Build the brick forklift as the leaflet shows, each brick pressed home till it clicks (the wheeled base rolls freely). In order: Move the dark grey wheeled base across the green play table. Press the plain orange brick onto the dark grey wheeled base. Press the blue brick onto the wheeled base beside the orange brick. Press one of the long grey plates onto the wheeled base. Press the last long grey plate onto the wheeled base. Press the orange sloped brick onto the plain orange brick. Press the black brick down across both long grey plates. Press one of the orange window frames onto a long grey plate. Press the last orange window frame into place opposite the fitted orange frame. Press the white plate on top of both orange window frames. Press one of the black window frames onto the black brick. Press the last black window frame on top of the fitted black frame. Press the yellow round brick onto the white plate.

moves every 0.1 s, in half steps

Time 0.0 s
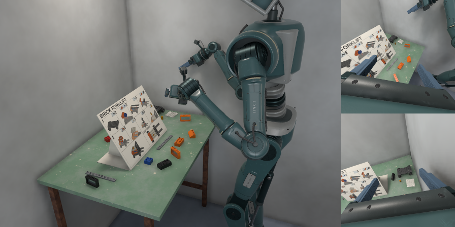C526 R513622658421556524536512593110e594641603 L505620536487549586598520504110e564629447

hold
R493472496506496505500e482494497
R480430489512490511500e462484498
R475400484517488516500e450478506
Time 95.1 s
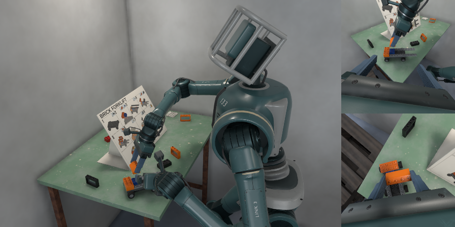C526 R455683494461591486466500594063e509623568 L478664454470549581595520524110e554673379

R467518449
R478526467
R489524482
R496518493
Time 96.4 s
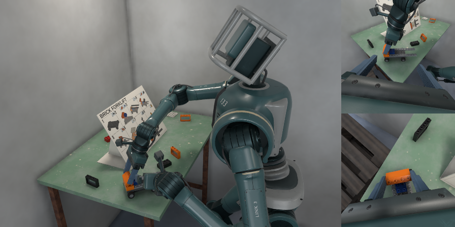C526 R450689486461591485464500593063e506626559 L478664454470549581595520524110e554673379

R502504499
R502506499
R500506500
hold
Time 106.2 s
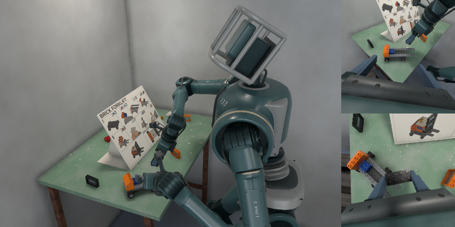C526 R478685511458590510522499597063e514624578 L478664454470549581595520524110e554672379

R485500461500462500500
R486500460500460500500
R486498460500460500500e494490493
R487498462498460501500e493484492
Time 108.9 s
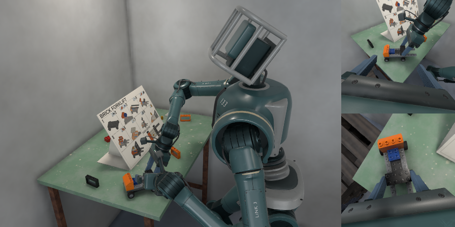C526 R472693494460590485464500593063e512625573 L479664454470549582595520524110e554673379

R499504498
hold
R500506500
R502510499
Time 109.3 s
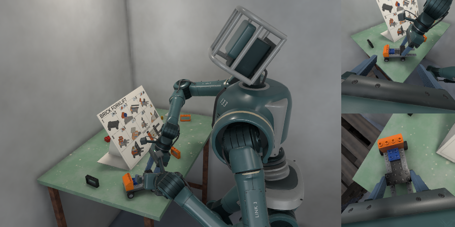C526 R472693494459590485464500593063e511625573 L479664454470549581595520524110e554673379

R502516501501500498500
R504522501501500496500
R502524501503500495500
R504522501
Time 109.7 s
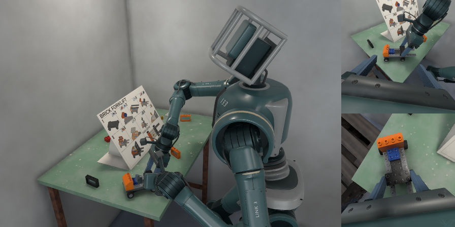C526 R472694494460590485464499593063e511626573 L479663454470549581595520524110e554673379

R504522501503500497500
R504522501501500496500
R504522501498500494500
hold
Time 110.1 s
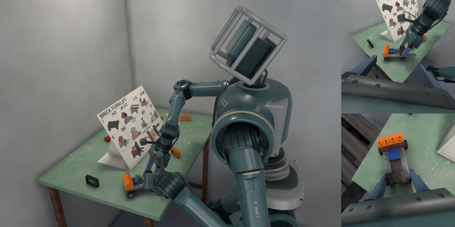C526 R472694494460590485464500593063e511626573 L479664454470549582595520524110e554673379

R504522501501500496500
hold
hold
R502516501501500498500
R502510501
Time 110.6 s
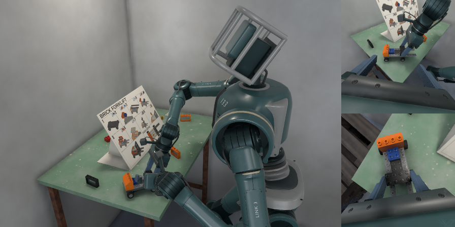C526 R472694494460590485464500593063e512626573 L479664454470549582595520524110e554673379

R500504500
R499500498500500500500
hold
R500500500501500502510
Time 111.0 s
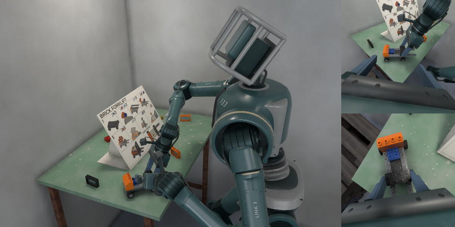C526 R472694494460590485464500593063e511626573 L478664454470549581595520524110e554673379

R500500500500500500500
hold
hold
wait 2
R501478502
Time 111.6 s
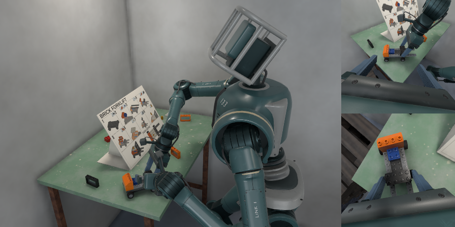C526 R472694494460590485464500593073e511626573 L478664454470549581595520524110e554673379

R502454506500504500500e498466507
R508438521500514500500
R517438537500524500500
R521454550500532500500
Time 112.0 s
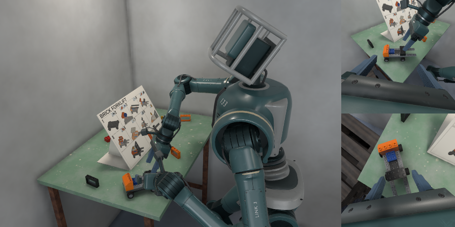C526 R473684497459590488470500596073e512619576 L478664454470549582595520524110e554673379

R524474554500536500461
R524490555500538500500
R525498557500538500500
R525502557499538498500
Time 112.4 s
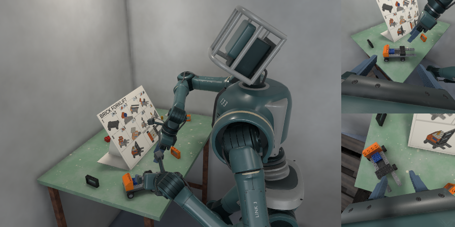C526 R479679510457590500499500600055e516618583 L478664454470549582595520524110e554673379

R524502555499538498500e520500525
R524502555502536499500e517496524
R527504557502536499500
R527504557499538498500
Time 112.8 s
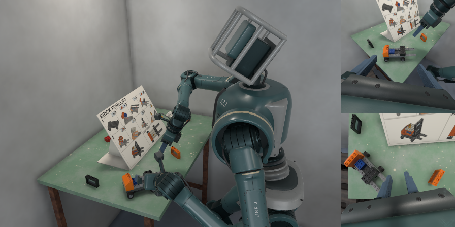C526 R485680521459590511526500597034e521619588 L479664454470549582595519524110e554673379

R525500557500538500500
R527502557502536499500
R526502555499536498500
R526502555499538498500
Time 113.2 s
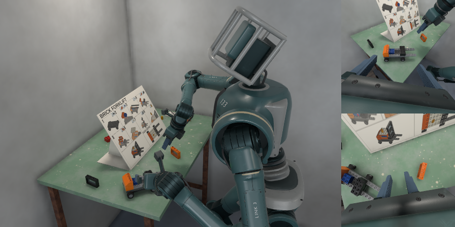C526 R490680533464591521551500586034e527620594 L478664454470549582595520524110e554673379

R527504557500538500500e528496523
R528506554500536500500e529498523
R528510552500536500500
R525520549500534500500
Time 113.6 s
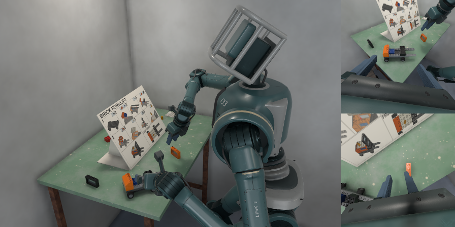C526 R496681544471591530572501569034e533620599 L478664454470549582595520524110e554672379

R520530542502528499500
R515538531501520498500
R509540518499512498500
R505534509500506500500
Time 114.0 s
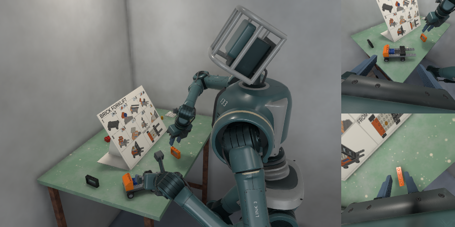C526 R500688551476591534582500557034e537624602 L478664454470549581595520524110e554673379

R503524503
R500512500
hold
hold
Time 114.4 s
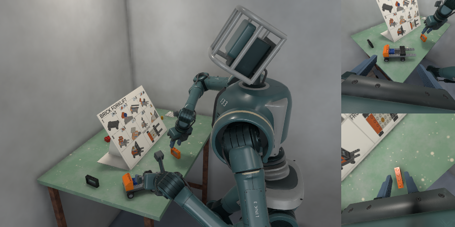C526 R500691552476591535583500556034e538626601 L478664454470549581595520524110e554672379

hold
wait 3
R499514498
R499526498
R500532500
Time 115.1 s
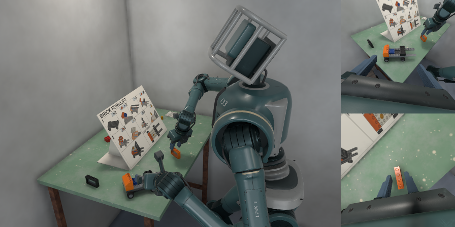C526 R500695551477591535583500556034e538628601 L478664454470549581595520524110e554672379

R500528500500500500491
R499522498
R499514498
hold
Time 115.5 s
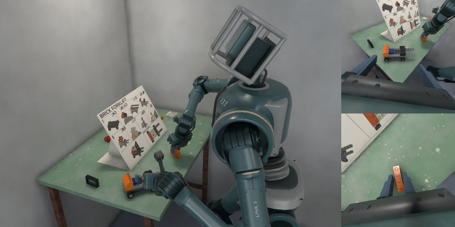C526 R500699551477591535583500556025e537630600 L478664454470549581595520524110e554672379

hold
R500500500500500500475
hold
hold
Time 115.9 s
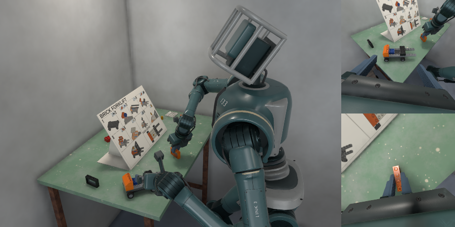C526 R500699551477591535583500556015e537630600 L478664454470549581595520524110e554672379

hold
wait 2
R499476498e494482500
R495450491500496500500
R483436470500482500500
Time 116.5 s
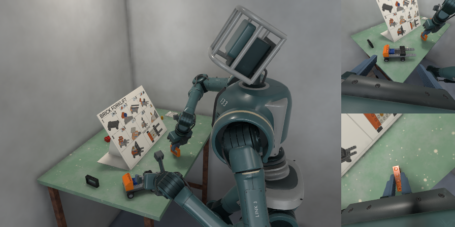C526 R499694551476591535582500557015e537627600 L478664454470549581595520524110e554672379

R470440448500470500500
R463454436500464500500
R459470431500460500500
R461482430500460500500
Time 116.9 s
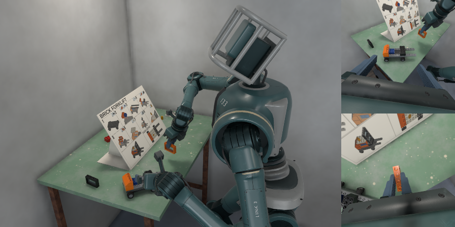C526 R492684538469591528566499576015e528623595 L478664454470549581595520524110e554672379

R461486430500460500500e458484462
R461488430498460501500
R461490430498460501500
R463490430500460500500
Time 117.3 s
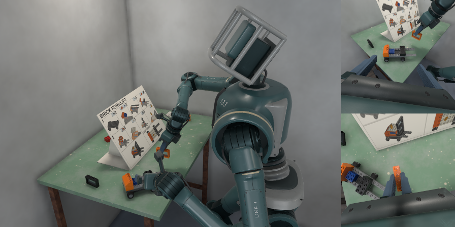C526 R484682524462591517541500591015e520621587 L478664454470549581595520524110e554673379

R463490430501460502500
R463488430499460502500
R463488430498460501500
R463488430500460500500e474484460
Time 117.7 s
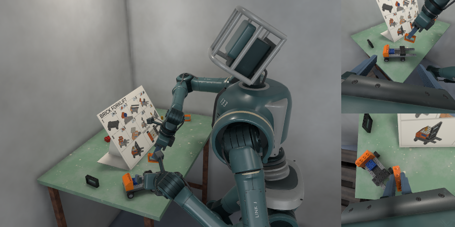C526 R476679509459591506513500599015e514619579 L478664454470549581595520524110e554673379

R463490430500460500500
R464490431500460500500
R466490433498460501500
R470490438498464501500
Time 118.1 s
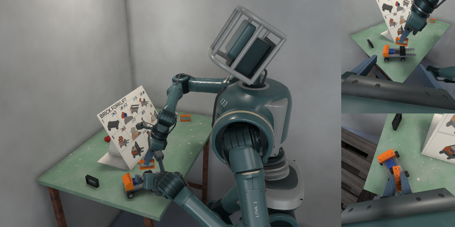C526 R468677495459591494484500599015e509617570 L478664454470549581595520524110e554673379

R474492445500468500500
R479502456500476500500
R484510467499482502500
R491516482498490501500
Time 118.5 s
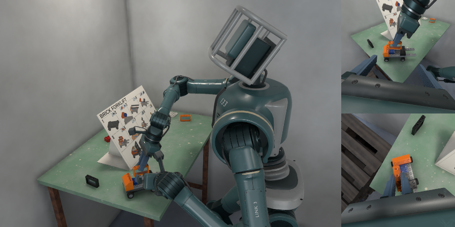C526 R463677485461591486466500594015e506618564 L478664454470549581595520524110e554673379

R496516493500496500500
hold
hold
hold
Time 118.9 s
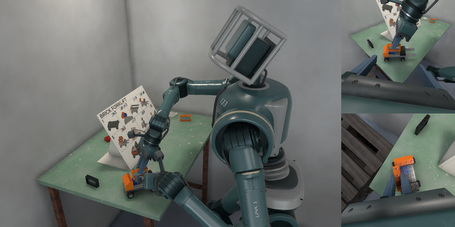C526 R463679484461591485464500593015e506619563 L478664454470549581595520524110e554673379

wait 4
R500504500498500501500
R500508500
R500514500
R500518500499500498500
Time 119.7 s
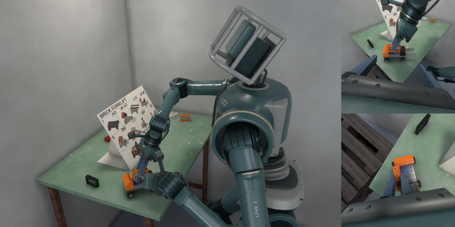C526 R463681484461591484464501593015e506620563 L478664454470549581595520524110e554673379

R498516499
R498512499
R498510499
R498512499
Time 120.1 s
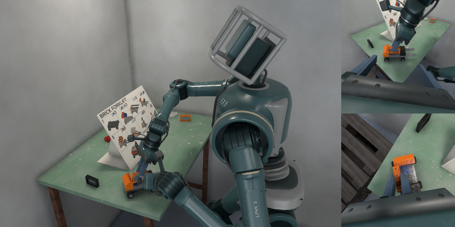C526 R462684484461591484464501593015e506622563 L478664454470549581595520524110e554673379

R498514501
R500516500
R500514500
R500510500
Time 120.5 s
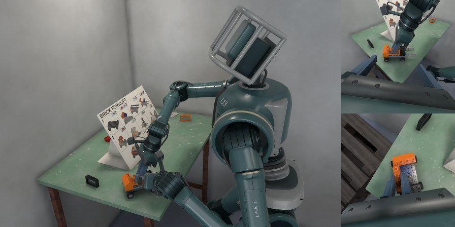C526 R462687484461591484464501593015e507624563 L478664454470549581595520524110e554673379

hold
hold
hold
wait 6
R499504498
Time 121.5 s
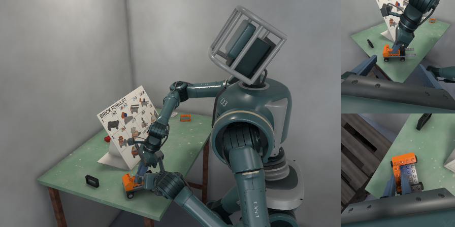C526 R462687484461591484464501593015e507624563 L478664454470549581595520524110e554673379

hold
R500506500
hold
R499504502
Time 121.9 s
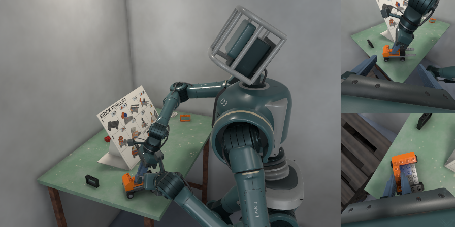C526 R462688484461591484464501593015e507624562 L478664454470549581595520524110e554673379

hold
R500504500
R501504498
hold
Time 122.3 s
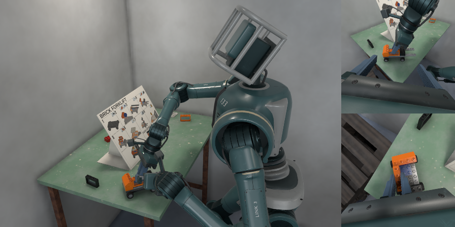C526 R462689484461591484464501593015e507625562 L479664454470549581595520524110e554673379

R500506500
R500510500
R502516501501500498500
R502522501
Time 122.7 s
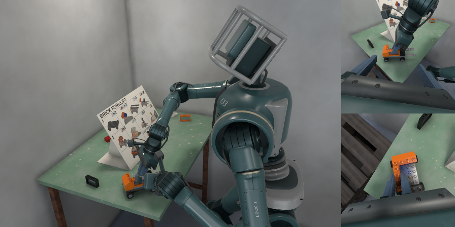C526 R462689484461591484464501593015e507625562 L479664454470549581595520524110e554673379

R502524501501500496500
R504524501
R504524501
hold
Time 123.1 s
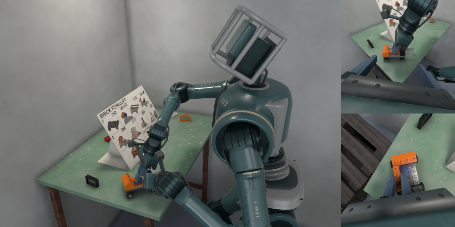C526 R462689484461591484464501593015e507625562 L479664454470549581595520524110e554673379

hold
hold
R502516501
R502510501501500498500
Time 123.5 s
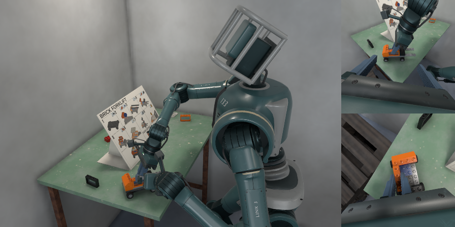C526 R462689484461591484464501593015e507625562 L479664454470549582595520524110e554673379

R502506499e500496500
R500502500500500500500e498490499
R500500500e497492497
R500500500500500500510
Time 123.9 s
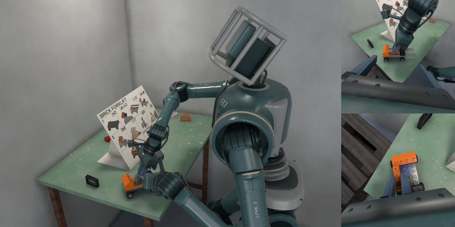C526 R462689484461591484464501593015e506624562 L478664454470549582595520524110e554673379

hold
hold
hold
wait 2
R500476500
